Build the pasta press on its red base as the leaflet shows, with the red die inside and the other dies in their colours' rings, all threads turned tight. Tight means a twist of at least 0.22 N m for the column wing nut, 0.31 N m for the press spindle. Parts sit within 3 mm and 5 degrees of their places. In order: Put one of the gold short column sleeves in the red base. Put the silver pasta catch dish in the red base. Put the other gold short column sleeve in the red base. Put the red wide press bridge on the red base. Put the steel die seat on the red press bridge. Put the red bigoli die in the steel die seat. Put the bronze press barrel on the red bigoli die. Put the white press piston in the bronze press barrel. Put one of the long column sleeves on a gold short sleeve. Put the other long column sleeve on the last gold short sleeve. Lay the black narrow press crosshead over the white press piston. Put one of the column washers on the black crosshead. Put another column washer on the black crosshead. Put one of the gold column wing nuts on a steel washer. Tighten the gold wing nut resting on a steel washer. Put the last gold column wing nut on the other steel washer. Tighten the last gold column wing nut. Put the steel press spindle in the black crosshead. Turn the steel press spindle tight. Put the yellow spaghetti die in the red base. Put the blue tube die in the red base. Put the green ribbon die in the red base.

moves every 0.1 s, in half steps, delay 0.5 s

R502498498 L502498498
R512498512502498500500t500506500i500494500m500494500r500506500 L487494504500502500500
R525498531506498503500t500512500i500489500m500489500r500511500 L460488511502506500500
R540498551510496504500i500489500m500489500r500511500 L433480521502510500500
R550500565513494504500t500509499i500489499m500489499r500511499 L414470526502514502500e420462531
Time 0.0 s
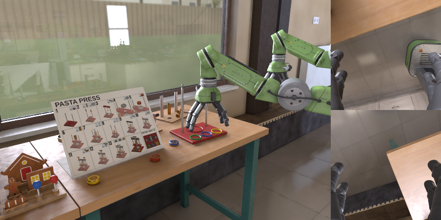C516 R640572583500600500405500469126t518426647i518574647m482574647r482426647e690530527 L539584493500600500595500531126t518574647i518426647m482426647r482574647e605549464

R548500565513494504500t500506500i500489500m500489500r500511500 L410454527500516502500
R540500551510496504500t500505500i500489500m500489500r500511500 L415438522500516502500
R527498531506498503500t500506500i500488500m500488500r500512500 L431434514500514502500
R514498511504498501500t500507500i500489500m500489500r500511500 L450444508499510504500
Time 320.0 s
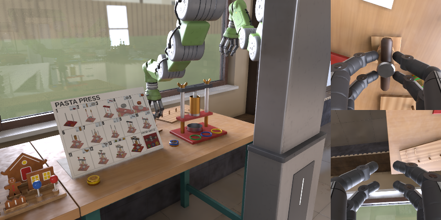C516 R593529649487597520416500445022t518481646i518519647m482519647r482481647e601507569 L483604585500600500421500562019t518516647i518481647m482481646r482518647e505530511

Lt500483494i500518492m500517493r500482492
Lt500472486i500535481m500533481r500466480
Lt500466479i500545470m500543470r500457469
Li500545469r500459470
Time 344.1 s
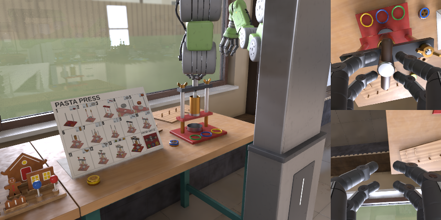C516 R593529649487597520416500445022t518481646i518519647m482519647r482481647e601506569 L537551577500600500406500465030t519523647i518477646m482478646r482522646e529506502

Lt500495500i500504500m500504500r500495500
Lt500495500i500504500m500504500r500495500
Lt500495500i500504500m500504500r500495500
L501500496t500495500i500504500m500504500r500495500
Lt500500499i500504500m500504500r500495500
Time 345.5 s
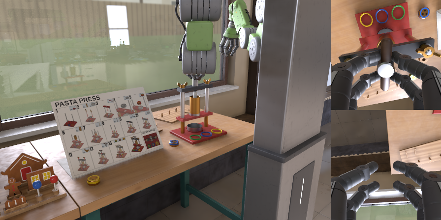C516 R593529649487597520416500445022t518481646i518519647m482519647r482481647e601506569 L537551577500600500406500465011t519513646i518486646m482486646r482513646e529506502

L500496498500528500500
L500496498500554500500
L501496496500566498500
L501496496500568498500
L500496498500570498500
L501496496502570500500e501502506
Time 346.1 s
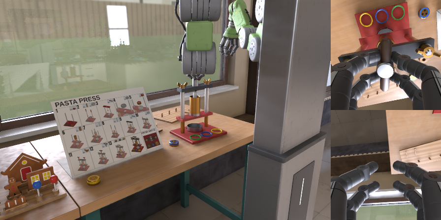C516 R593529649487597520416500445022t518481646i518519647m482519647r482481647e601506569 L537552577500600500404500471010t519512646i518486645m482486645r482512645e529507502

L501496496502566500500
L503496496500566498500e499496508
L501496496500568498500
Re499502504 L501496496500568498500e499494506
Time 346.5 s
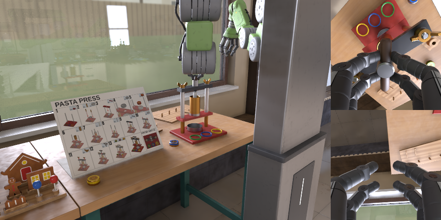C516 R593529649487597520416500445022t518481646i518519647m482519647r482481647e601506569 L537552577501600499402501519010t519512646i518486646m482486645r482512645e529509503

L503496496500568500500
L503496496500564500500
L501496496500542498500
hold
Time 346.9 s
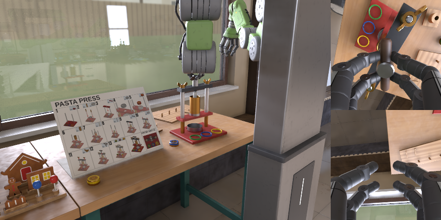C516 R593529649487597520416500445022t518481646i518519647m482519647r482481647e601506569 L537552577501600499421502561010t519512646i518486645m482486645r482512645e529509503

hold
hold
L501496496500528500500
L501496496500556500500
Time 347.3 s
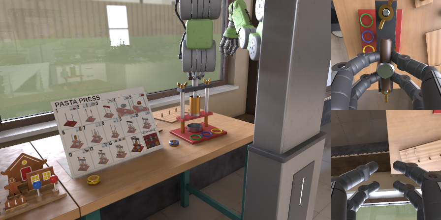C516 R593529649487597520416500445022t518481646i518519647m482519647r482481647e601506569 L537552577501600499452502588010t519511646i518486646m482487645r482512646e529510504

L501496496500570500500
L501496496500566498500t499471482i500543471m500540472
L501496496500544498500
L501496496500520500500t499473484m500539473
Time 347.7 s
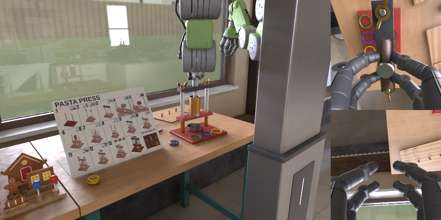C516 R593529649487597520416500445022t518481646i518519647m482519647r482481647e601506569 L537552577501600498458502591010t519511645i518486646m482487645r482513646e529510504

Le499470494
hold
hold
hold
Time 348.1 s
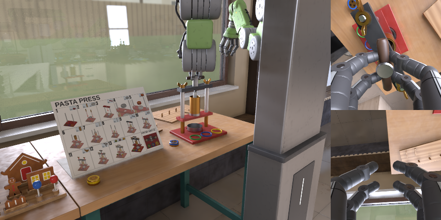C516 R593529649487597520416500445022t518481646i518519647m482519647r482481647e601506569 L537552577501600498497502600010t519509645i518483646m482489645r482515646e529512505

L501494496
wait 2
Lt499486493i500526488m500521489r500474488
Lt500501500i500501500m500501500r500499500
L501494496i500499500m500499500r500501500
Lt500501500i500499500m500499500r500501500
Lt500501499i500500499m500499499r500500499
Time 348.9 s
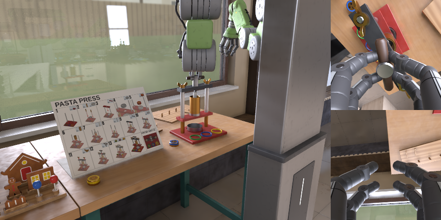C516 R593529649487597520416500445022t518481646i518519647m482519647r482481647e601506569 L537552577501600498497503600010t520509645i518483646m482489645r482515646e530512505

Lt500502499i500499499m500498499r500501499
Lt499512500i500493499m500490500r500507499
Lt499517501i500486499m500485501r500514499
Lt499517501i500486500m500484501r500514500
Lt500511501i500492500m500489501r500508500
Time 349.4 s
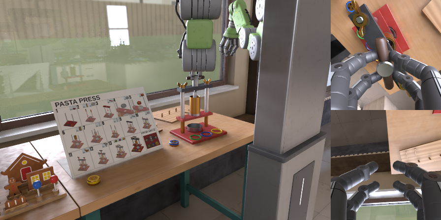C516 R593529649487597520416500445022t518481646i518519647m482519647r482481647e601506569 L537551578501600498499502600016t520511646i518480647m482487646r482519647e530511505

Lt500505501i500499501
hold
L499484496
L498460498i500501500m500499500
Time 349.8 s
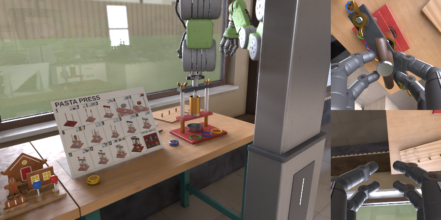C516 R593529649487597520416500445022t518481646i518519647m482519647r482481647e601506569 L537551577501600498500502600037t519524646i518471646m482477646r482527646e530511505

L490446496
L473450491500494498500
L442464484500482498500
L409480476500468498500
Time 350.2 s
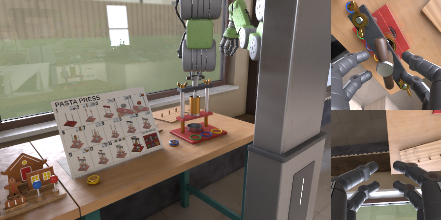C516 R593529649487597520416500445022t518481646i518519647m482519647r482481647e601506569 L537551577501600498500502600049t519532647i518467647m482469646r482532646e530511505

L386498464500460500500
Re499502504 L381514449500454500500e453502455
L388526432500452500500e459518444
L396534417500450500500e467532431
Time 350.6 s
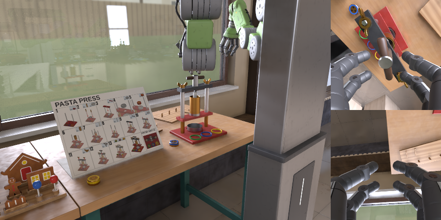C516 R593529649487597520416500445022t518481646i518519647m482519647r482481647e601506569 L533542577502600498497502600048t519532647i518468647m482468646r482532646e527503504

L407544405500450500500
L411548402500448500500
L416552398500450500500
L419556395500450502500
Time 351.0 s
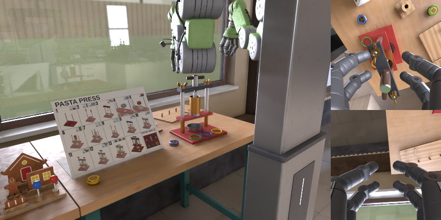C516 R592529649487597520416500445022t518481646i518519647m482519647r482481647e601506569 L511542570503600499468502595048t519532647i518468647m482468646r482532646e517504495

L421558393498450502500
L423558393498450500500
L425558392498448500500
L427560392500448502500
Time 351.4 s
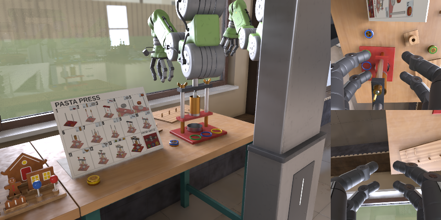C516 R593529649487597520416500445022t518481646i518519647m482519647r482481647e601507569 L492551551504600501437501578048t519532647i518468647m482468646r482532646e513514479

L429560392498450502500
L431560391498450502500
L433560391498450502500
L434564389497450504500
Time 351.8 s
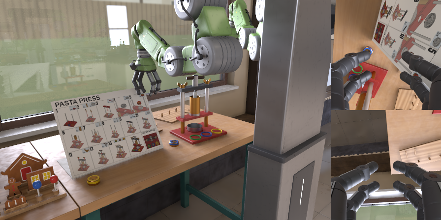C516 R593529649487597520416500445022t518481646i518519647m482519647r482481647e601507569 L475563530503600503414502550048t519532647i518468647m482468646r482532646e514523465

L436566390497450504500
L440566390498448502500
L442566389498448502500
L446568389498450502500
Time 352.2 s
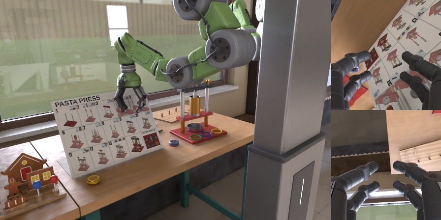C516 R593529649487597520416500445022t518481646i518519647m482519647r482481647e601507569 L461575508502600503401502516048t519532647i518468647m482468646r482532646e516530456

L449570394497452504500
L452570400496454501500
L462564416496460501500
L472552440498470502500
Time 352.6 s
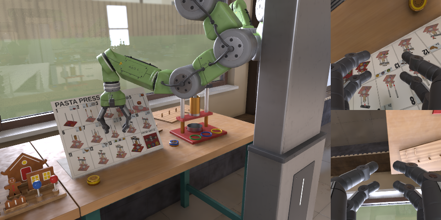C516 R593529649487597520416500445022t518481646i518519647m482519647r482481647e601507569 L448588486501600502402502480048t519532647i518468647m482468646r482532646e517536453

L485534467498482502500
L494514487
hold
hold
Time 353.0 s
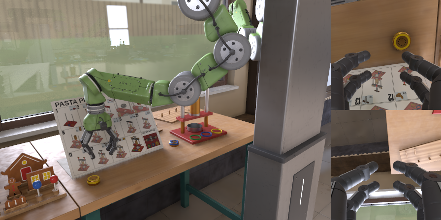C516 R593529649487597520416500445022t518481646i518519647m482519647r482481647e601507569 L438603465501600501414501448048t519532647i518468647m482468646r482532646e513541451

L500500500
hold
L498508502
L495524505
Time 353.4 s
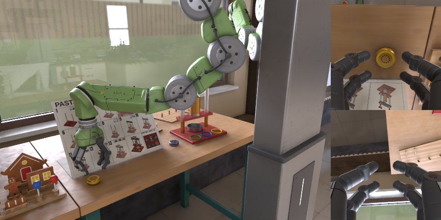C516 R592529649487597520416500445022t518481646i518519647m482519647r482481647e601507569 L435609459500600500421500439048t519532647i518468647m482468646r482532646e511542451

L495538505
L495544505
L497540504
L498532500
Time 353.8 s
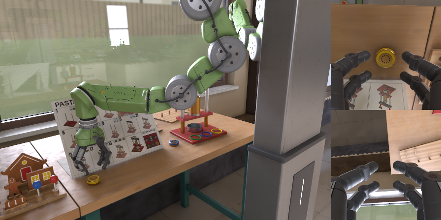C516 R593529649487597520416500445022t518481646i518519647m482519647r482481647e601507569 L435609459500600500421500439048t519532647i518468647m482468646r482532646e511542451

L500522498
hold
hold
hold
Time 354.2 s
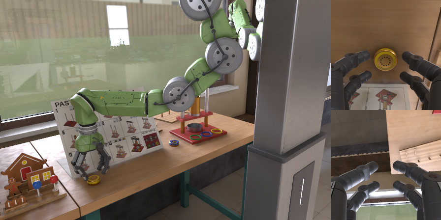C516 R592529649487597520416500445022t518481646i518519647m482519647r482481647e601507569 L434617461500600500421500439048t519532647i518468647m482468646r482532646e509544452

hold
hold
L500502500
hold
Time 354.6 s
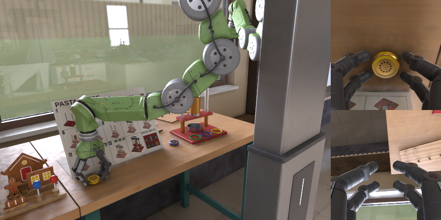C516 R593529649487597520416500445022t518481646i518519647m482519647r482481647e601507569 L433620461500600500421500439048t519532647i518468647m482468646r482532646e509545452

L502502500
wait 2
Lt500497500i500503500m500503500r500498501
Lt500491500i500509500m500508500r500492501
Lt500488500i500512500m500512500r500489500
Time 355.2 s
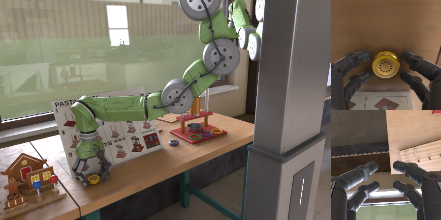C516 R593529649487597520416500445022t518481646i518519647m482519647r482481647e601507569 L433621461500600500421500439048t519532647i518468647m482468646r482532646e509545452

Lt500488500i500512500m500512500r500488500
Lt500499500i500502500m500502500r500497500
Lt500495497i500509496m500507497r500492497
L500500498500498500500t500488494i500519492m500517493r500484493
Lt500484494i500521491m500520492r500481492
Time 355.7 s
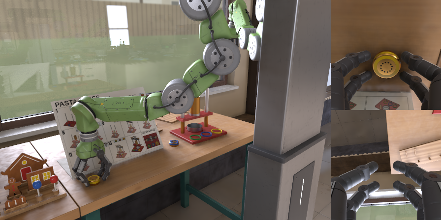C516 R593529649487597520416500445022t518481646i518519647m482519647r482481647e601507569 L434621461500600500421500439038t519526647i518472647m482472647r482529647e509545452

Lm500518493
Lt499487495i500519493
hold
hold
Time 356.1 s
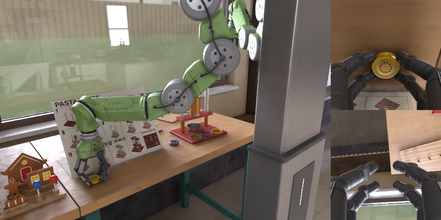C516 R593529649487597520416500445022t518481646i518519647m482519647r482481647e601507569 L434621461500600500421500439028t519522646i518478646m482479646r482521646e509545452

L501474504
L503450517
L506430546t499486495i500520492m500519493r500482493
L511426577t499487495i500519493m500517493r500483494
L516428598t499485494i500522491m500520492r500480492
L525438606498500498500t499483493i500525489m500523490r500477490
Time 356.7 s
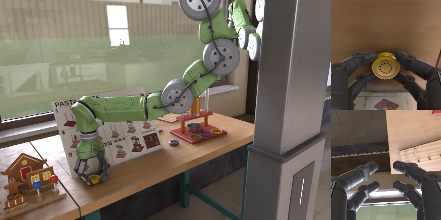C516 R592529649487597520416500445022t518481646i518519647m482519647r482481647e601507569 L434621461500600500421500438025t519520646i518479646m482480645r482520645e509545452

L547452605t499480491i500528487m500526488r500474488
L568462601
L590472592
L605476587500500498500t499481492r500475489
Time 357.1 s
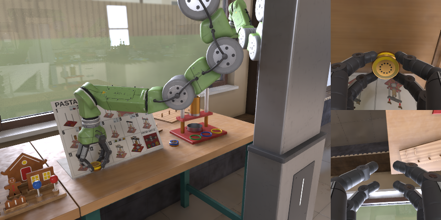C516 R593529649487597520416500445022t518481646i518519647m482519647r482481647e601507569 L435607473499600499421499438025t519520646i518479645m482480645r482520645e510540454

L614484580501500496500
L617488577e528494493
L620494571e524500492
L620494569e517498493
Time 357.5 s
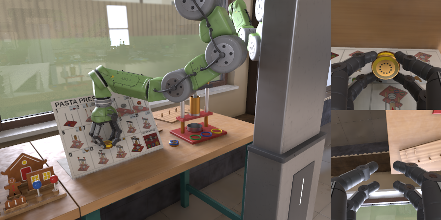C516 R592529649487597520416500445022t518481646i518519647m482519647r482481647e601507569 L445598494500600498421499438024t519520645i518480645m482480645r482519645e514536456

L621496565e513498498
L623498564
L625502562
L625502564
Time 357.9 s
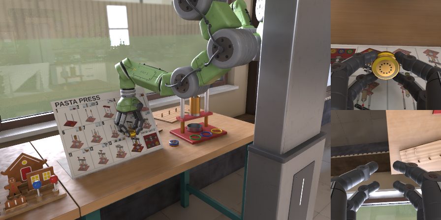C516 R593529649487597520416500445022t518481646i518519647m482519647r482481647e601507569 L469595510500600498421499439024t519520645i518480645m482480645r482519645e521535454

L625504566
L623506566
L622508568502500498500
L622512570
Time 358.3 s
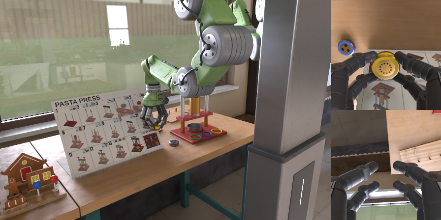C516 R593529649487597520416500445022t518481646i518519647m482519647r482481647e601507569 L493594524500600498421499439024t519520645i518480645m482480645r482519645e523534454

L620518571
L615524573502500498500
L609534575504500499500
L603544576
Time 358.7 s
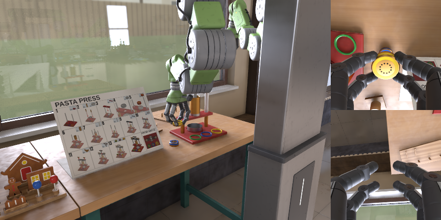C516 R593529649487597520416500445022t518481646i518519647m482519647r482481647e601507569 L518595537500600497421499439024t519520645i518480645m482480645r482519645e524533463

L591550572
L578550566504500499500
L555546548
L536538528
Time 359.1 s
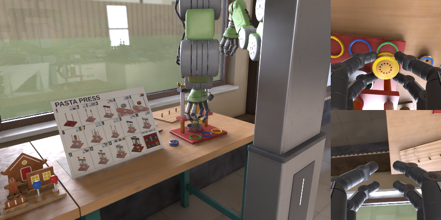C516 R593529649487597520416500445022t518481646i518519647m482519647r482481647e601507569 L542600552500600498421499439024t519520645i518480645m482480645r482519645e530532480

L516522511
hold
L498498498502500500500
hold
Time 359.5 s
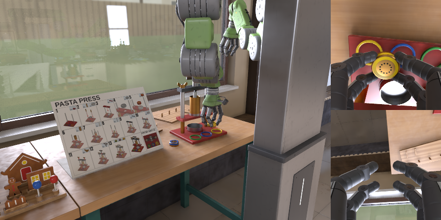C516 R593529649487597520416500445022t518481646i518519647m482519647r482481647e601507569 L560611567499600499421499438024t519520645i518480645m482480645r482519645e539531496

L500498498
hold
L503498492500500498500
L506500487
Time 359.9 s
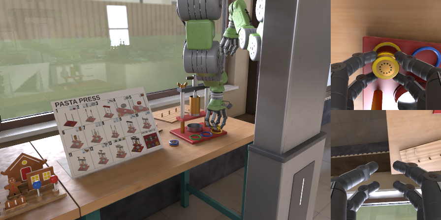C516 R593529649487597520416500445022t518481646i518519647m482519647r482481647e601507569 L563615570500600500421500439024t519520645i518480645m482480645r482519645e540531498

L504508487
L503512492
hold
L500502498
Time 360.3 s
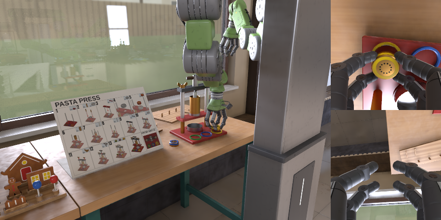C516 R593529649487597520416500445022t518481646i518519647m482519647r482481647e601507569 L563615570500600500421500439024t519520645i518480645m482480645r482519645e540531498

hold
hold
Lt500490497i500515495m500514495r500487496
Lt500499500i500501500m500501500r500499500
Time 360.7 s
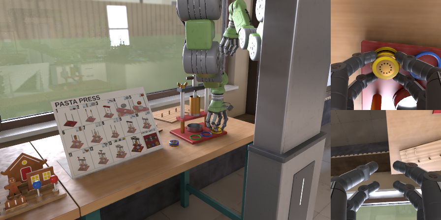C516 R593529649487597520416500445022t518481646i518519647m482519647r482481647e601507569 L564616568500600500421500438024t519520645i518480645m482480645r482519645e540532498

Lt500501500i500499500m500499500r500501500
L499504496t500502500i500499500m500499500r500501500
Lt500502500i500498500m500498500r500501500
Lt500503500i500497500m500498500r500502500
Lt499510500i500491500m500491500r500510500
